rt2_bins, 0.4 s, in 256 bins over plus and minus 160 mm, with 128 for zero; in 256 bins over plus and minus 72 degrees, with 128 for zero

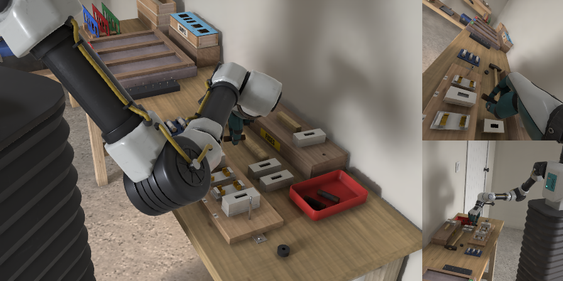R 438 -337 899, 11 8 -99, 83 54 14, 2, tips 15 34 124, 16 57 125, 6 44 65, -9 41 57, -22 41 52. Base. Camera -444 -652 1504, 77 32 -55, 40 -92 1

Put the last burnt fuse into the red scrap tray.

0 129 63 122 125 132 101 255 128 128 128 128 128 128 128 129 127 128 128 128 128 129 128 128 128 128
